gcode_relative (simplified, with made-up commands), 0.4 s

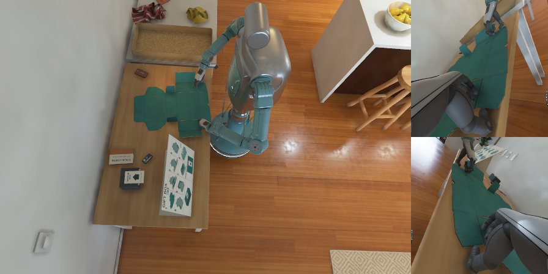R 320 -188 -2, 6 7 -100, 65 75 9, 24, tips 16 20 106, 17 74 108, 6 44 74. L 327 188 -2, 6 -7 -100, -63 77 -9, 24, tips 16 -20 106, 16 -74 107, 6 -44 74. Base. Camera 499 929 1544, -10 -40 -91, -99 12 6

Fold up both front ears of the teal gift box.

T1 G91 G1 X0.4 Y5.1 Z7.8 A0.0 B0.0 C0.0 S24.1
T2 G91 G1 X0.1 Y-5.0 Z7.0 A0.0 B0.0 C0.0 S24.3
T2 M100 (thumb) 1.2 0.6 -0.1
